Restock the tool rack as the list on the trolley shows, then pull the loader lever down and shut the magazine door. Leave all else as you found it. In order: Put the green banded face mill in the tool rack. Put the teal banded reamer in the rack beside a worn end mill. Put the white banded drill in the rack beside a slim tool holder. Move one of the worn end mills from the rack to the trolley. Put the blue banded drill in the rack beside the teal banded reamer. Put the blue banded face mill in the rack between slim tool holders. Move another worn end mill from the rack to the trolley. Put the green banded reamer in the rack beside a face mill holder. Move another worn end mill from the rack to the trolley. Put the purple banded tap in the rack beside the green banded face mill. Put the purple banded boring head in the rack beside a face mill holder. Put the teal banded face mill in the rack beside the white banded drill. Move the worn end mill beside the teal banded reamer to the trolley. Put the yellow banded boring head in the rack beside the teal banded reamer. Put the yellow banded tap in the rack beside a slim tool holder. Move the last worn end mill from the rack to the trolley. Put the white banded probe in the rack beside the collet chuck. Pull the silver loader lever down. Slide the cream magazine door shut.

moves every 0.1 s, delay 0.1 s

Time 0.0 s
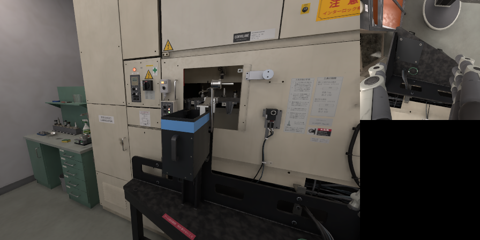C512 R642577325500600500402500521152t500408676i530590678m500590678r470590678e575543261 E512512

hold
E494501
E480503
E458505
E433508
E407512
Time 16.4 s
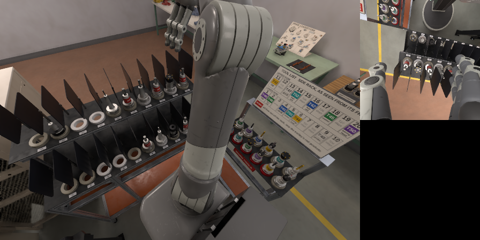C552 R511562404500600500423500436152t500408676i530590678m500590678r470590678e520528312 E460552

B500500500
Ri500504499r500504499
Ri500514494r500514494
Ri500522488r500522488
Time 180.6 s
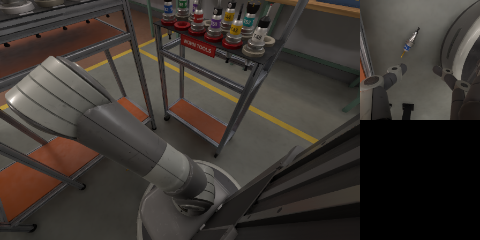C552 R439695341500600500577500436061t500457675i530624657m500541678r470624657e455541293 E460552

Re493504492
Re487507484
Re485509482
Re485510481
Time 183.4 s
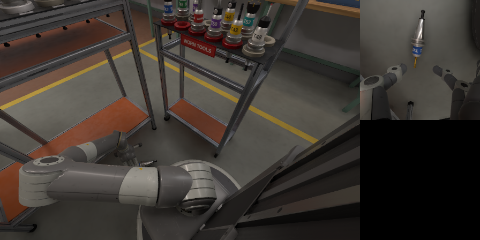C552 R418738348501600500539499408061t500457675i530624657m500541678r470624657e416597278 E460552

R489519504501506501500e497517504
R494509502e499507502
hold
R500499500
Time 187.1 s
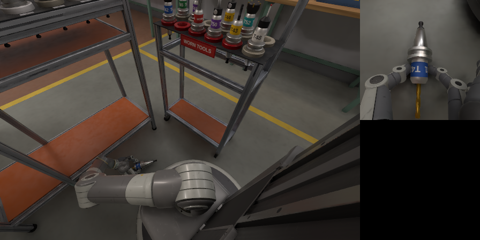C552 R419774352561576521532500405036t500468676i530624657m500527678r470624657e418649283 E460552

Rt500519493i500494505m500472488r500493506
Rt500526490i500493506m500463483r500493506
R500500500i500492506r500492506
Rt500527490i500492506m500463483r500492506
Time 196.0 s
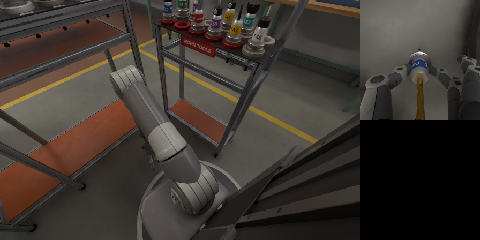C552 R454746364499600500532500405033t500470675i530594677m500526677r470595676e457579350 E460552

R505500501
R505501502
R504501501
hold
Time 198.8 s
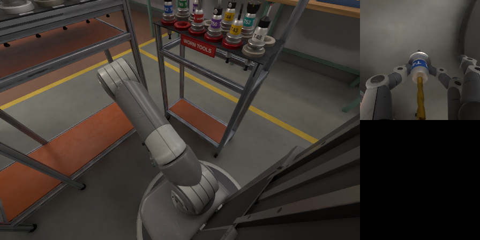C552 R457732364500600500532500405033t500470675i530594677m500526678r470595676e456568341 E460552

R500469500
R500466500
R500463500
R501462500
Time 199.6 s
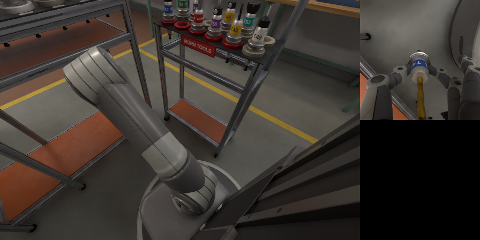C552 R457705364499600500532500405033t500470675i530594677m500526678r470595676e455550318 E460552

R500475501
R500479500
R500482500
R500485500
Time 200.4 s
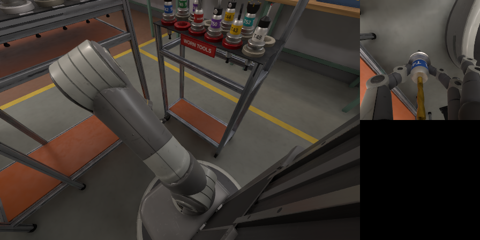C552 R457693364500600500532500405033t500470675i530594677m500526678r470595676e459543309 E460552

hold
R501494501500501500500
R501490502500502500500
R501486503500502500500
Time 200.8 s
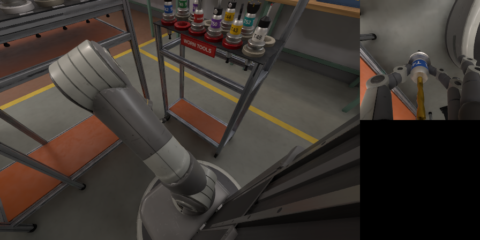C552 R457693365500600500531500405033t500470675i530594677m500526678r470595676e459542308 E460552

R502483504500503500500
R503480506500504500500
R503478507500505500500
R502475508501506500500
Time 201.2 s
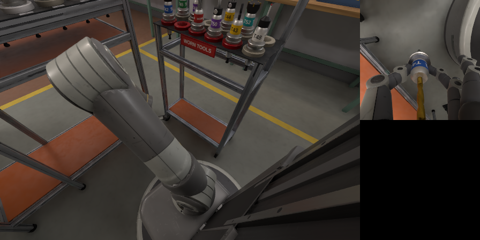C552 R458686367500600499526500404033t500470675i530594677m500526678r470595676e461540306 E460552

R503472508501506500500
R504469509500507500500
R504466511500508500500
R504462512500509500500
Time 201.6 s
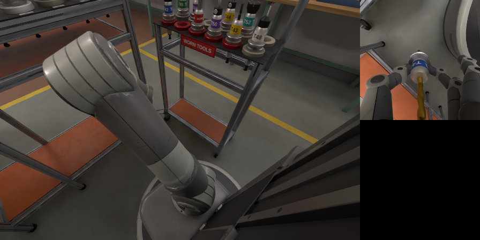C552 R460675370499600500516500401033t500470675i530594677m500526678r470595676e466536301 E460552

R505459512500509499500
R506457514500510499500
R506455515500511500500e517492494
R506452515500511500500e518492495
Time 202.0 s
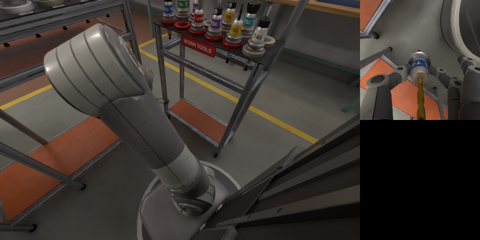C552 R462658376500600500501500400033t500470675i530594677m500526678r470595676e472532296 E460552

R506451515500511500500e516493496
R506451516500512500500e514495497
R506451516500512500500e512496499
R506452515500511500500e510497500
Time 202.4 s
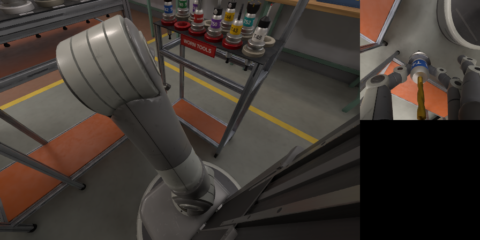C552 R465638383500600500483500401033t500470675i530594677m500526678r470595676e479529294 E460552

R505454515500511500500e507498501
R505457514500510500500e504500503
R505459513500510500500e502500503
R505462512500509500500e500500504
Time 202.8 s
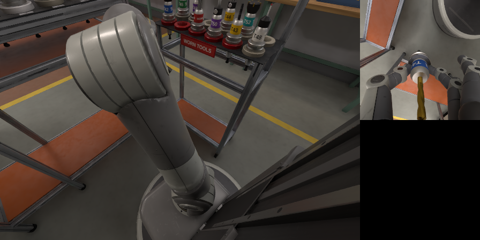C552 R467620389499600500467500406033t500470675i530594677m500526678r470595676e482528294 E460552

R504465511500508500500e499501505
R504468509500507499500
R504471508500506500500
R503474508500506500500
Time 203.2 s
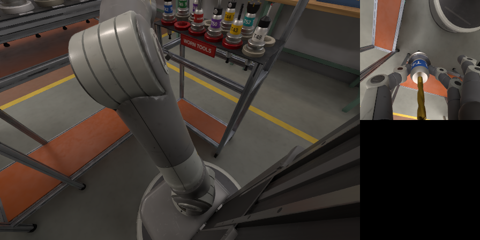C552 R469606394500600500456500410033t500470675i530594677m500526678r470595676e482528296 E460552

R503477507500505500500
R502480505500504500500
R503482504500504500500
R501486503
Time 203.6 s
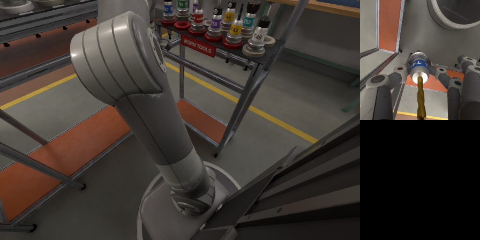C552 R470598397500600500449500414033t500470675i530594677m500526678r470595676e481529298 E460552

R501489503500502500500
hold
R500495500
hold
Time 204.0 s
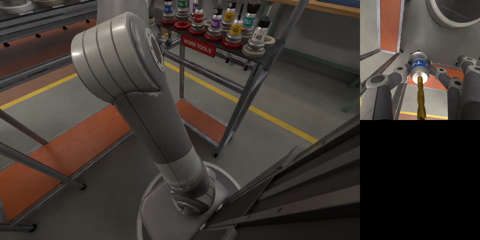C552 R470596398500600499447499415033t500470675i530594677m500526678r470595676e480530300 E460552

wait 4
Re501496499
hold
Re500493499
hold
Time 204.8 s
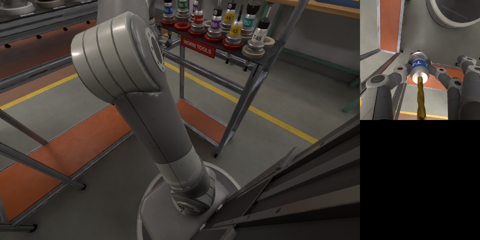C552 R470596398500600500447499415033t500470675i530594677m500526678r470595676e480530299 E460552

Re500491499
Re499490499
R500496500e499489499
Re499489499
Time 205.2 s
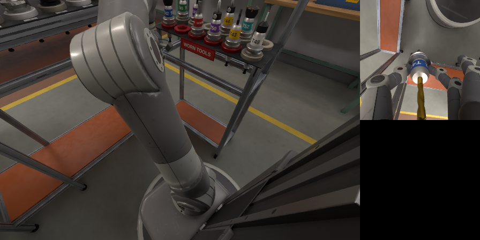C552 R470600398500600500447499415033t500470675i530594677m500526678r470595676e479530299 E460552

Re499488499
Re498487499
Re498487499
Re497486499
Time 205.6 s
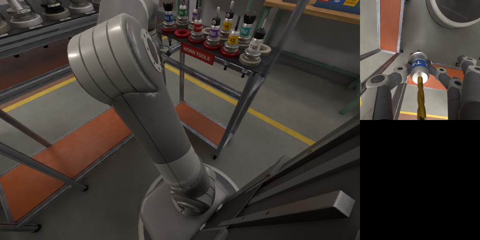C552 R470606398500600499447499415033t500470675i530594677m500526678r470595676e478530300 E460552

Re497485500
Re497484500
Re497483500
Re496483500
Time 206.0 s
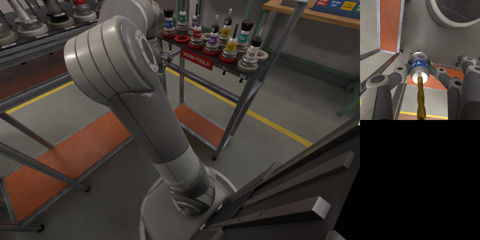C552 R470613398500600499447499415033t500470675i530594677m500526678r470595676e477531300 E460552

R500496499501500500500e496483501
Re496483501
Re495483502
Re495483503
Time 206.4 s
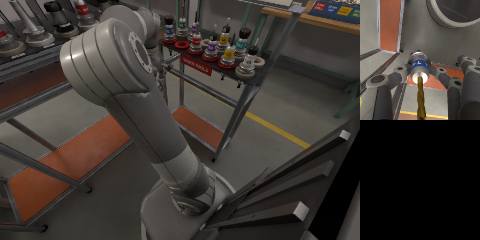C552 R470621398500600500447500415033t500470675i530594677m500526678r470595676e474532301 E460552

Re495483503
Re495483504
Re494483504
Re494483504
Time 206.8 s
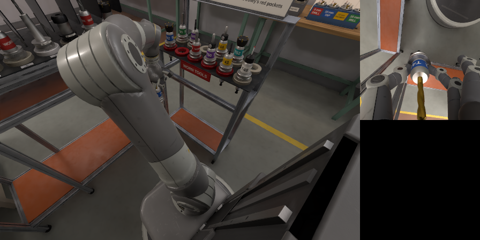C552 R470630397500600500447500415033t500470675i530594677m500526678r470595676e471534302 E460552

Re495483504
Re495484505
Re494484505
Re494484505
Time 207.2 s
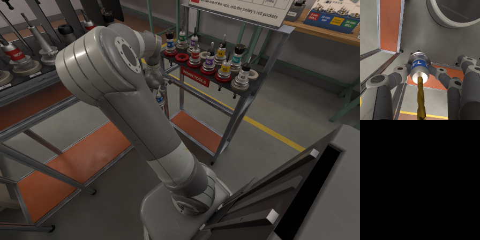C552 R470639398500600500447500415033t500470675i530594677m500526678r470595676e468536305 E460552

Re494484505
Re494484505
Re494484506
Re495484506
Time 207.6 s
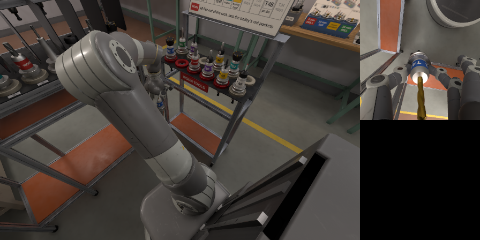C552 R470648397500600500447500415033t500470675i530594677m500526678r470595676e465539307 E460552

Re495485506
Re495486506
R500495500e495486506
Re495486506
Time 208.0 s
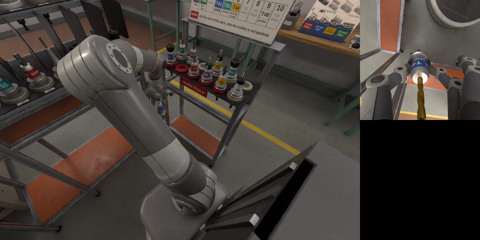C552 R470657397500600500447500415033t500470675i530594677m500526678r470595676e462542311 E460552

Re495486506
Re495486506
Re495486507
Re495486507
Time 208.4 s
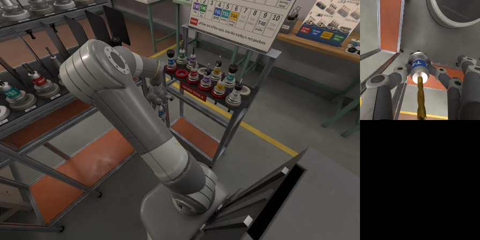C552 R470666398500600500447500415033t500470675i530594677m500526678r470595676e459545314 E460552

Re495486507
Re496486507
Re496487507
Re496487507
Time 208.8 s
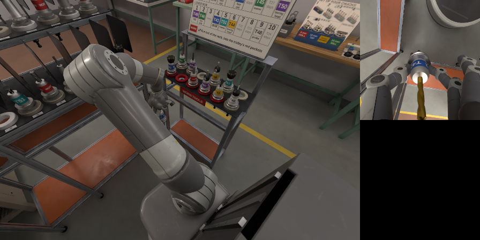C552 R470675398500600500447500415033t500470675i530594677m500526678r470595676e457549318 E460552

Re496487507
Re496488506
Re497490505
Re498490504
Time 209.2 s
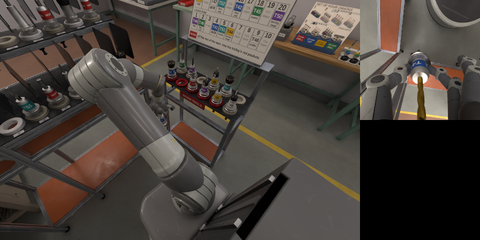C552 R470684398500600500447500415033t500470675i530594677m500526678r470595676e454553322 E460552

Re498491504
R501494500e498492504
Re499492503
Re499493502
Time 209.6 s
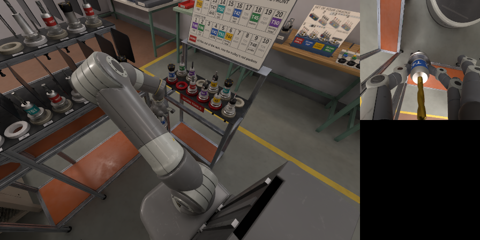C552 R470690398500600500447500415033t500470675i530594677m500526678r470595676e453556325 E460552

Re499494502
Re500494502
R500495499
Re500495500
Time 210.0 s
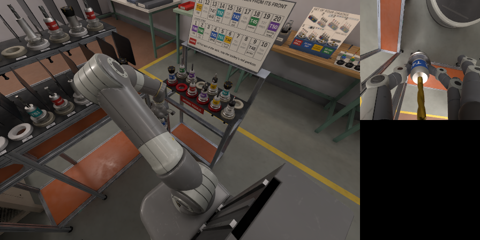C552 R470694398500600500447500415033t500470675i530594677m500526678r470595676e452558327 E460552

hold
hold
Re500497500
hold
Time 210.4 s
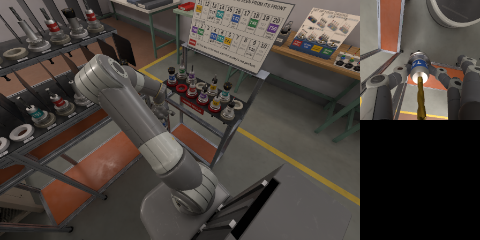C552 R470695397500600500447500415033t500470675i530594677m500526678r470595676e452559327 E460552

hold
hold
hold
R500492499
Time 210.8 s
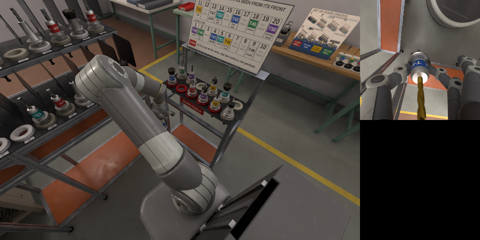C552 R470696397500600500447500415033t500470675i530594677m500526678r470595676e452559327 E460552

R500488500
R500484500
R501482500
R501479499
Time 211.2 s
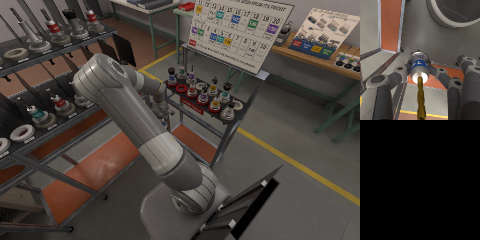C552 R470693398500600500447500415033t500470675i530594677m500526678r470595676e452558326 E460552

R500476499
R500471500500500501500
R501469500
R501465500
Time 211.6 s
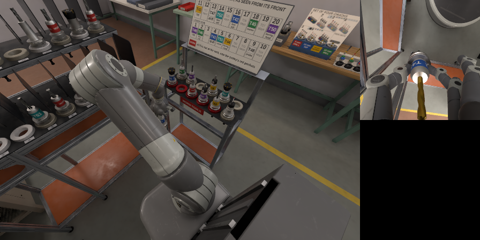C552 R470684397499600500447500415033t500470675i530594677m500526678r470595676e455553322 E460552

R500462500
R500458500500500501500
R500456500
R501453500
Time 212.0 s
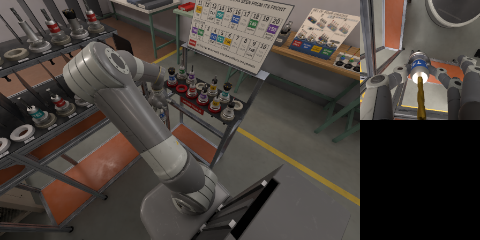C552 R471669398498600500447499415033t500470675i530594677m500526678r470595676e459546315 E460552

R500451500
R500451500500500501500t500524491m500461480
R501454500
R502457503499500501500
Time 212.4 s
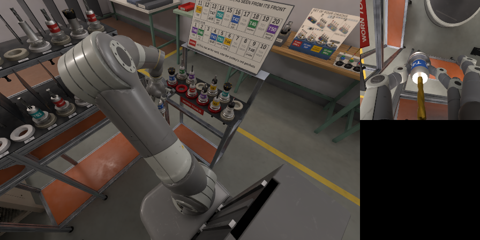C552 R471650398497600501447499415033t500470675i530594677m500526678r470595676e466538308 E460552

R503461506
R505466509500500501500
R507470511
R510474515
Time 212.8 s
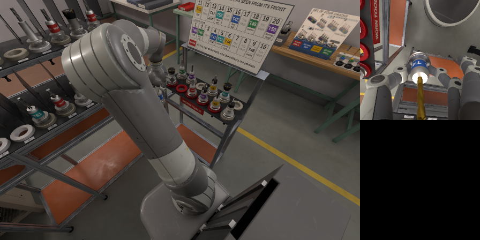C552 R472634400496600500447498415033t500470675i530594677m500526678r470595676e471535305 E460552

R511478518
R512483521
R514485524
R517489528
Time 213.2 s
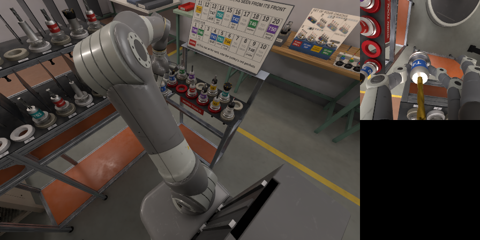C552 R476626408496600500447497415033t500470675i530594677m500526678r470595676e472536311 E460552

R518492531
R520495535
R522497536
R522498536
